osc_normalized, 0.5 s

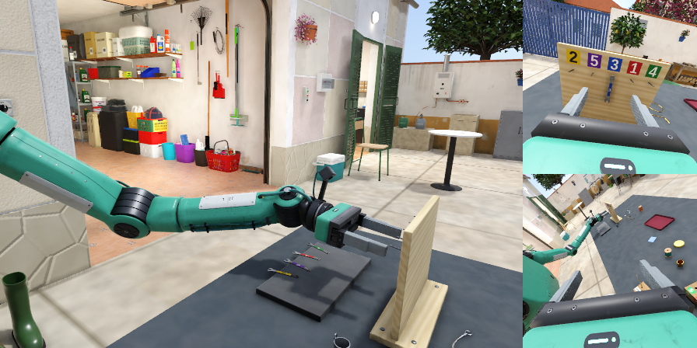R 380 -361 331, 41 83 -39, 76 -54 -35, 110. L 864 459 125, 94 -32 -9, -32 -95 0, 80. Camera 813 -146 388, -29 92 -24, 95 31 1

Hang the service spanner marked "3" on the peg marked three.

[-0.003, 0.002, 0.002, 0.000, 0.000, -0.001, -1.00, -0.394, 0.128, 0.139, 0.120, 0.341, 0.010, -1.00]
